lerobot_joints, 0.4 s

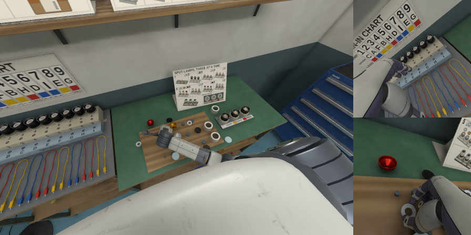R joints 8 13 -44 96 -18 -74 84, 483 -64 28, 11 21 -97, 86 -51 -1, 15, tips 15 26 125, 15 68 125, 6 44 74, -10 40 66, -22 39 59. L joints -13 64 43 122 71 -90 13, 413 469 400, 0 0 -100, -100 0 0, 96, tips 15 12 123, 21 -106 124, 4 -106 125, -13 -107 122, -28 -104 102. Torso joints 845. Base. Head -22 55. Camera 118 -27 745, 53 -21 -82, -37 -93 0
{"right_j1.pos": 8.3, "right_j2.pos": 12.6, "right_j3.pos": -44.3, "right_j4.pos": 96.4, "right_j5.pos": -18.4, "right_j6.pos": -73.8, "right_j7.pos": 83.8, "right_grip.pos": 15, "right_thumb_x.pos": 15.0, "right_thumb_y.pos": 25.9, "right_thumb_z.pos": 124.6, "right_index_x.pos": 14.9, "right_index_y.pos": 67.8, "right_index_z.pos": 125.2, "right_middle_x.pos": 6.2, "right_middle_y.pos": 43.6, "right_middle_z.pos": 74.4, "right_ring_x.pos": -10.1, "right_ring_y.pos": 40.2, "right_ring_z.pos": 65.6, "right_little_x.pos": -21.6, "right_little_y.pos": 38.8, "right_little_z.pos": 59.2, "left_j1.pos": -13.4, "left_j2.pos": 64.0, "left_j3.pos": 43.3, "left_j4.pos": 121.9, "left_j5.pos": 71.0, "left_j6.pos": -90.3, "left_j7.pos": 12.7, "left_grip.pos": 100, "left_thumb_x.pos": 15.0, "left_thumb_y.pos": 12.0, "left_thumb_z.pos": 123.1, "left_index_x.pos": 21.1, "left_index_y.pos": -105.7, "left_index_z.pos": 124.2, "left_middle_x.pos": 4.0, "left_middle_y.pos": -106.2, "left_middle_z.pos": 125.3, "left_ring_x.pos": -12.6, "left_ring_y.pos": -106.9, "left_ring_z.pos": 121.5, "left_little_x.pos": -28.2, "left_little_y.pos": -104.4, "left_little_z.pos": 102.2, "t1.pos": 844.7, "forward.pos": 0.0, "left.pos": 0.0, "turn_left.pos": 0.0, "pan.pos": -21.9, "tilt.pos": 55.0}

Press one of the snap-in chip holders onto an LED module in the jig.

{"right_j1.pos": 8.3, "right_j2.pos": 12.5, "right_j3.pos": -44.2, "right_j4.pos": 95.8, "right_j5.pos": -18.6, "right_j6.pos": -73.1, "right_j7.pos": 84.0, "right_grip.pos": 13, "right_thumb_x.pos": 15.2, "right_thumb_y.pos": 29.0, "right_thumb_z.pos": 124.6, "right_index_x.pos": 14.8, "right_index_y.pos": 65.7, "right_index_z.pos": 125.2, "right_middle_x.pos": 5.8, "right_middle_y.pos": 43.0, "right_middle_z.pos": 73.9, "right_ring_x.pos": -10.2, "right_ring_y.pos": 40.1, "right_ring_z.pos": 65.5, "right_little_x.pos": -21.1, "right_little_y.pos": 38.9, "right_little_z.pos": 58.7, "left_j1.pos": -13.4, "left_j2.pos": 64.0, "left_j3.pos": 43.4, "left_j4.pos": 122.0, "left_j5.pos": 71.0, "left_j6.pos": -90.3, "left_j7.pos": 12.7, "left_grip.pos": 100, "left_thumb_x.pos": 15.0, "left_thumb_y.pos": 12.0, "left_thumb_z.pos": 123.1, "left_index_x.pos": 21.1, "left_index_y.pos": -105.6, "left_index_z.pos": 124.2, "left_middle_x.pos": 4.0, "left_middle_y.pos": -106.2, "left_middle_z.pos": 125.3, "left_ring_x.pos": -12.6, "left_ring_y.pos": -106.9, "left_ring_z.pos": 121.5, "left_little_x.pos": -28.2, "left_little_y.pos": -104.3, "left_little_z.pos": 102.2, "t1.pos": 844.7, "forward.pos": 0.0, "left.pos": 0.1, "turn_left.pos": 0.0, "pan.pos": -21.9, "tilt.pos": 55.0}
